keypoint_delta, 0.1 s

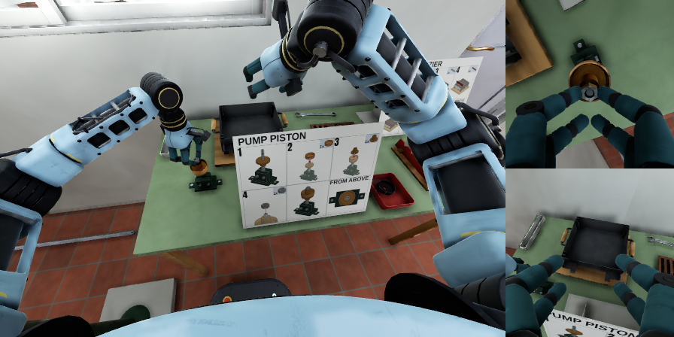R 33 209 401, -26 70 67, 93 0 36, 57, tips 19 -37 131, 19 37 131, -19 37 131, -19 -37 131. L -198 430 364, 0 100 0, -28 0 -96, 13, tips 19 15 130, 19 -15 131, -19 -9 129, -19 9 129. Base. Camera 1378, 0 80 60, 100 0 0

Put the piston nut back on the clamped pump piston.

R500500500496500498504500501t500500500i500500500m500500500r500499500 L507501510493499519507499479t500497499i498505498m500500500r500500500 B500500500
